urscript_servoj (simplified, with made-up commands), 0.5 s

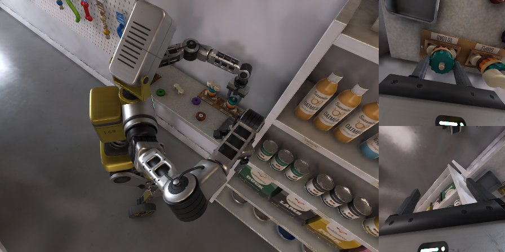R joints -19 127 38 109 -53 90 -142, 365 -289 260, 0 0 -100, 0 100 0, 110. L joints 100 12 -109 51 108 -83 74, 584 111 88, 0 0 -100, -60 80 0, 54. Torso joints 369. Base. Camera 53 -572 925, 23 53 -81, 96 -25 11
right: servoj([-0.3360, 2.2163, 0.6590, 1.9060, -0.9241, 1.5733, -2.4835])
right: rq_move(0)
left: servoj([1.7412, 0.2107, -1.9101, 0.8957, 1.8924, -1.4437, 1.2854])
left: rq_move(129)
set_torso([0.369])
set_base([0.000, 0.000, 0.0000])

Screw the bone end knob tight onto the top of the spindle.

right: servoj([-0.3351, 2.2157, 0.6588, 1.9068, -0.9243, 1.5735, -2.4832])
left: servoj([1.7578, 0.2115, -1.9005, 0.8948, 1.8956, -1.4643, 1.2850])
left: rq_move(80)
set_base([0.000, 0.000, -0.0003])
